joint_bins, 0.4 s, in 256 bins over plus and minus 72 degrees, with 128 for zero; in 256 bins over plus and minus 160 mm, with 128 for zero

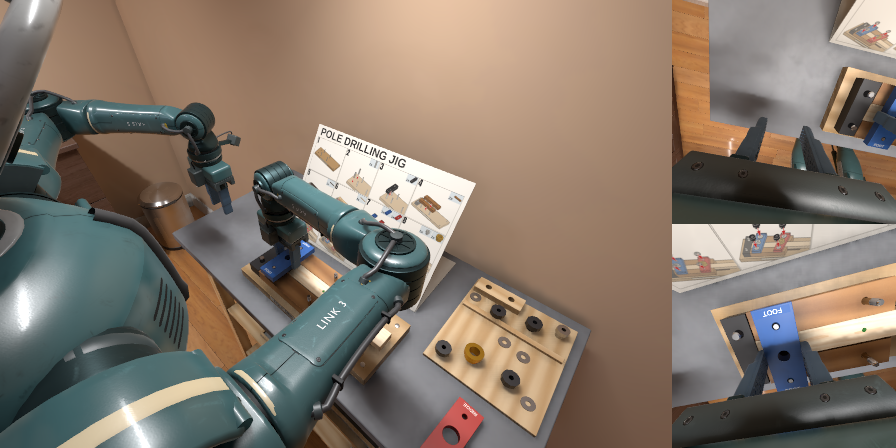R joints 82 -2 -93 83 -98 87 -94, 396 102 76, 0 0 -100, 1 -100 0, 45. L joints 99 73 -100 123 -88 88 -130, 364 305 142, -1 0 -100, 1 -100 0, 47. Torso joints 415. Base. Camera 120 -338 618, 53 53 -66, 70 -72 -2

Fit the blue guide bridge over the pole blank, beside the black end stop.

127 128 127 127 127 127 128 82 128 128 128 128 128 128 128 108 128 128 128 128
